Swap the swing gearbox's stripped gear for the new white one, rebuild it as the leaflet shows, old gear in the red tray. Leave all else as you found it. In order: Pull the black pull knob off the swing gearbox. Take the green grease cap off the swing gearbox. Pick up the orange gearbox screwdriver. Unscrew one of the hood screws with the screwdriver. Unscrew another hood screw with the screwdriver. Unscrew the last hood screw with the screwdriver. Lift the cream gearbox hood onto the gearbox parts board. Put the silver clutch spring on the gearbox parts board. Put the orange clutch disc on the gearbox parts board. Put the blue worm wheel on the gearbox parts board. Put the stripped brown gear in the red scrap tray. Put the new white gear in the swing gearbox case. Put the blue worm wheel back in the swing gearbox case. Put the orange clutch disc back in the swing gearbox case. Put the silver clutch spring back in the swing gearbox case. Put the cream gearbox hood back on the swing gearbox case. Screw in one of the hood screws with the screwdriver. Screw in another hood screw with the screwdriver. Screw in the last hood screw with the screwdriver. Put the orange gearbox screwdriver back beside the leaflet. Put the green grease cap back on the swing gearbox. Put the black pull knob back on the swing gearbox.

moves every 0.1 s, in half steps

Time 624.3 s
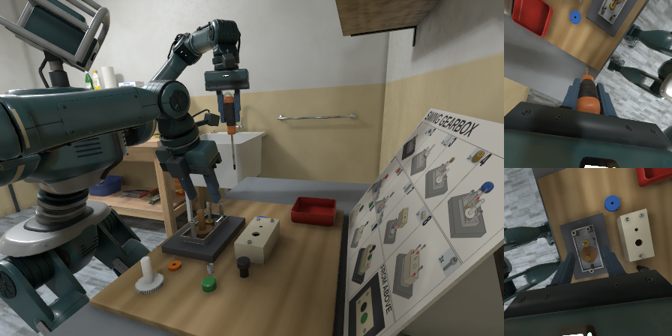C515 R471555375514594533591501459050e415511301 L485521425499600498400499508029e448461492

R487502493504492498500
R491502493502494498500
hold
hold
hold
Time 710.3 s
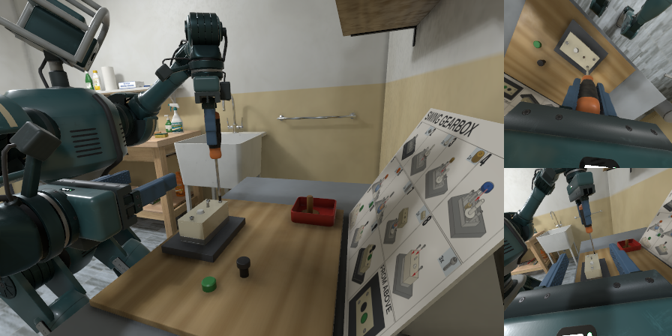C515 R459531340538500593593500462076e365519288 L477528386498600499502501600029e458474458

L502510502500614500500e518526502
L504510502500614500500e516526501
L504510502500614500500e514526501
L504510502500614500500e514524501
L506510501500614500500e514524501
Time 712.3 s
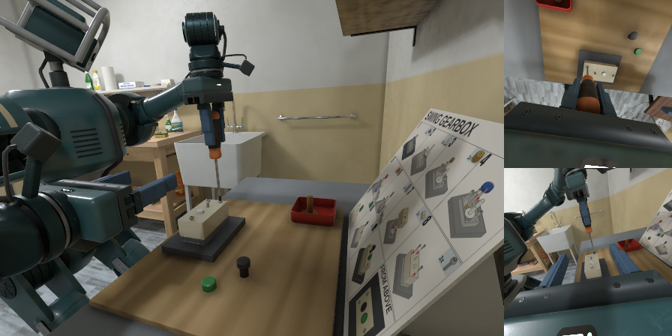C515 R459531340537500593593500463076e365519288 L479527385502600499462500408029e466490458

L502488504500400502500e492480499
L502494504500390500500e492478499
L500498502502388500500
L498500502500386500500e494486499
L498498502500386500500
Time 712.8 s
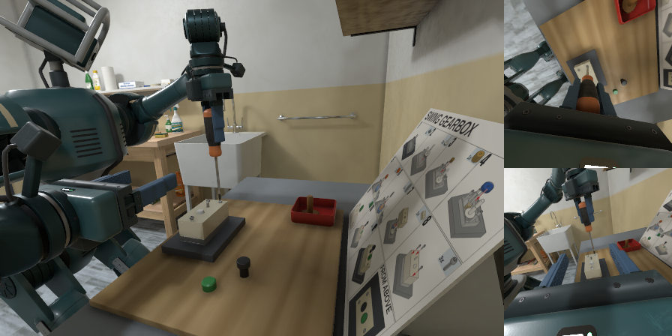C515 R459531340538500593593500462076e365519288 L479526386502600502562500421029e464486458

L498498504500388500500e492482501
L498500502500388502500
L496500502500388502500
L496500500500386500500e492482501
L498500500500388500500
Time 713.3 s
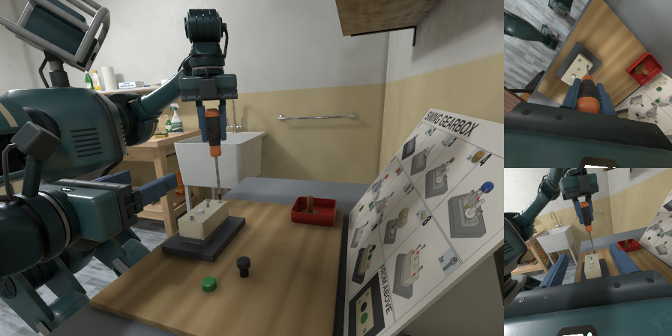C515 R459531340537500593593500463076e365519288 L478526386499600502599500517029e462481458

L496498500500388500500e490480501
L498500500500386500500
L496498498500386500500e488480501
L496498498500386502500
L498498496500388502500e486478499
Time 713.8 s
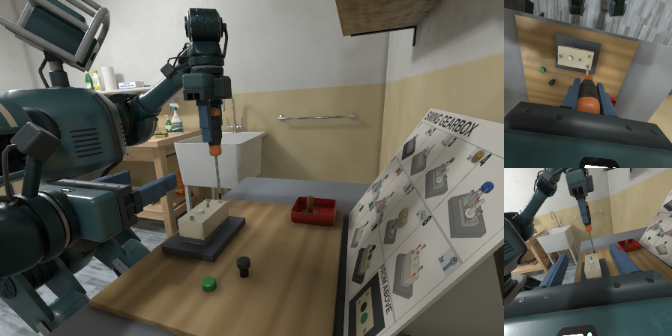C515 R459531340537500593593500463076e365519288 L477526386497600500531501595029e460476458

L500500496500388500500
L500500496500386500500e482476498
L500500498500388500500
L500498498500388500500
L502500498500388500500e478474494
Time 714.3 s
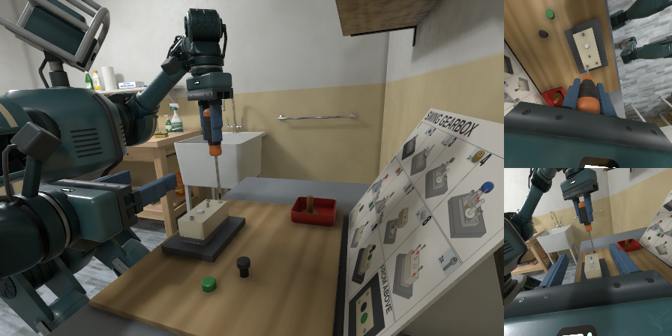C515 R459531340537500593593500463076e365519288 L477526385498600498431500573029e455470458

L502504496500394500500
L500512498500420500500
L502518500500454500500
L502512500500480500500
hold
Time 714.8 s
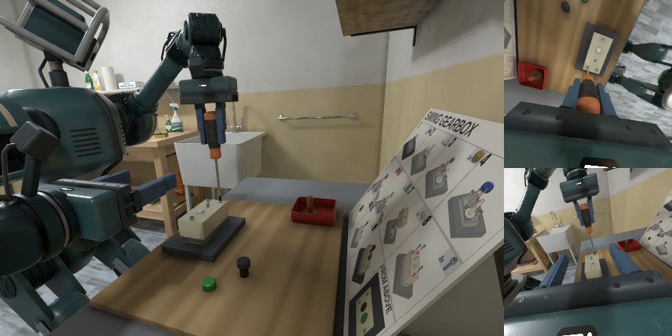C515 R458531340538500593593500462076e365519288 L478528385499600497404500528029e452467457

hold
hold
L500510502500548500500e508508505
L498510502500598500500e519520508
L500510502500616500500e523526508
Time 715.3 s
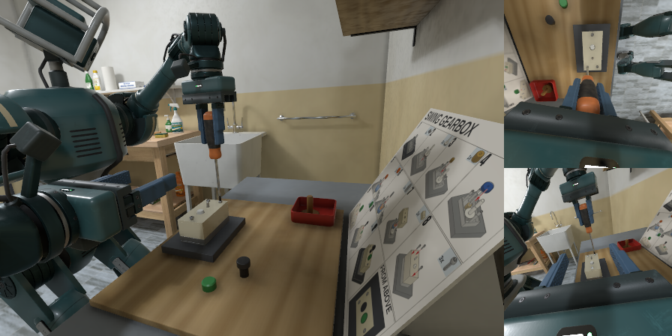C515 R459531340538500593593500462076e365519288 L477528385499600498427500568029e454469457

L500510504500616500500e523528508
L500510504500616500500e523528508
L502510504500618500500e522528506
L504510502500616500500e520528504
L504510502500616500500e518528502
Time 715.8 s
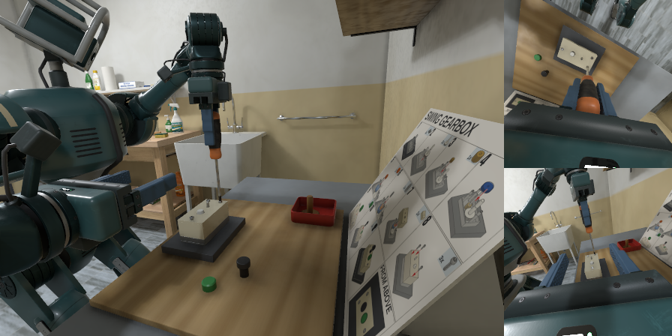C515 R459531340538500593593500462076e365519288 L477528386497600500526500597029e459475458

L504510502500618500500e516526501
L504510502500616500500e514524503
L504510502500616500500e514524501
L504510500500618500500e514526501
L504512500500616500500e512524501
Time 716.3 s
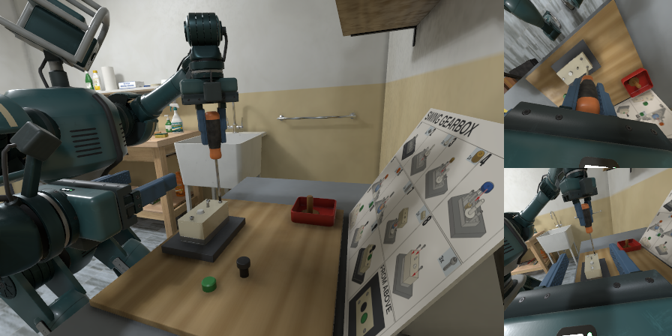C515 R459531340538500593593500462076e365519288 L478528387499600502598500522029e462481458

L506512499500616500500e512524501
L506512499500618500500e512522501
L504512498500616500500e510520501
L504512498500616500500e510522501
L504512496500618502500e510522501
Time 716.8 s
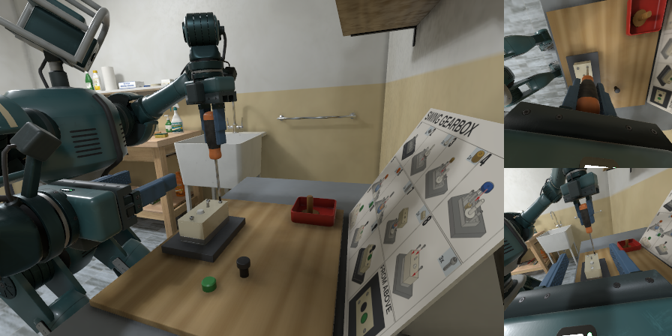C515 R459531340538500593593500462076e365519288 L479528386502600502564500423029e464485458

L502512496500616502500e510520501
L500512496500616500500e510522501
L500512496500616500500e510524501
L500512498500616502500e508518501
L500512498500618502500e508518503
